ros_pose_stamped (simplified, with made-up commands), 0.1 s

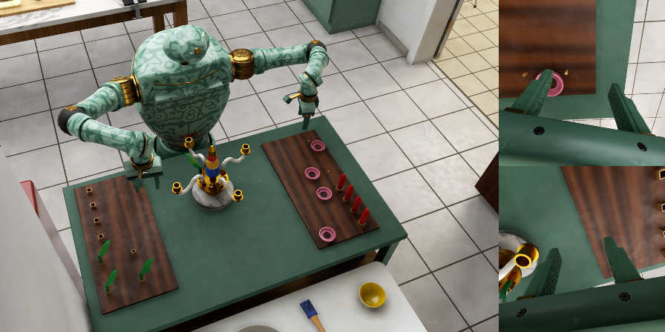R 565 -268 207, 0 -1 -100, -14 -99 1, 54. L 394 398 123, 0 0 -100, -96 27 0, 70. Base. Camera 1548 -370 1509, -57 27 -78, 38 92 4
right_pose: {position: {x: 0.5654, y: -0.2682, z: 0.2074}, orientation: {x: 0.997, y: -0.071, z: -0.002, w: 0.004}}
right_gripper: {position: 0.0543}
left_pose: {position: {x: 0.3944, y: 0.3982, z: 0.1234}, orientation: {x: 0.603, y: -0.798, z: 0.001, w: 0.003}}
left_gripper: {position: 0.0704}
base: {forward: 0.0000, left: 0.0000, turn_left: 0.000}

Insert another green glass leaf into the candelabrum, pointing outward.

right_pose: {position: {x: 0.5788, y: -0.2964, z: 0.1972}, orientation: {x: 0.997, y: 0.072, z: -0.003, w: 0.004}}
left_pose: {position: {x: 0.3944, y: 0.3983, z: 0.1233}, orientation: {x: 0.603, y: -0.798, z: 0.000, w: 0.003}}
base: {forward: 0.0001, left: -0.0002, turn_left: 0.000}
